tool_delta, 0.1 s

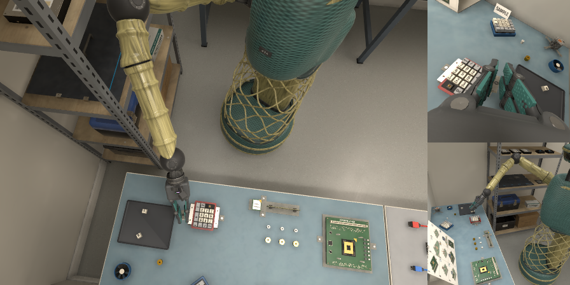R -114 999 62, 11 64 -76, -99 -1 -15, 14. Base. Camera 1109, 0 94 33, 100 0 0

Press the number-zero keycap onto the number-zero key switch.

R502478498530500476486 B500500500
